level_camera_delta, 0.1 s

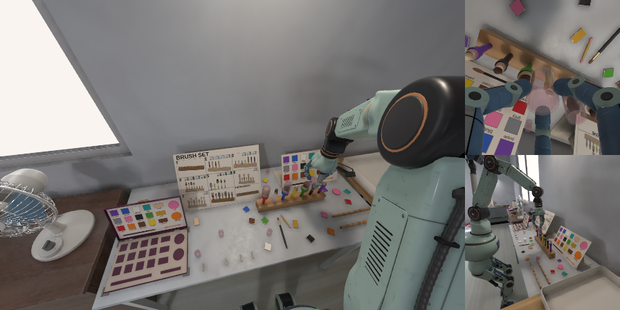R 352 523 422, 1 100 -1, -99 1 -16, 29, tips 0 -22 146, 20 11 146, -19 11 146. Base. Camera 730, 0 67 75, 100 0 0

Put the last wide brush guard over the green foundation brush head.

R503486518500519500485t500510496i487492494m512493494
